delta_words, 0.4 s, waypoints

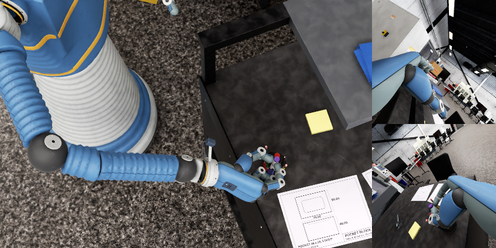R 191 1881 656, 68 43 59, 60 11 -79, 0, tips 30 57 176, 33 91 179, 11 73 101, -19 70 90. L -56 1552 1104, 70 9 -71, -70 31 -65, 154, tips 26 17 196, 37 -167 199, 7 -168 200, -22 -169 194. Camera 2986, -5 92 39, 100 5 0

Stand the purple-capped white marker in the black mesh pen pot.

R left 1 down 22 away 1 tipaway 0t502511495i501490495m500500499r500500500 L right 0 tipaway 0
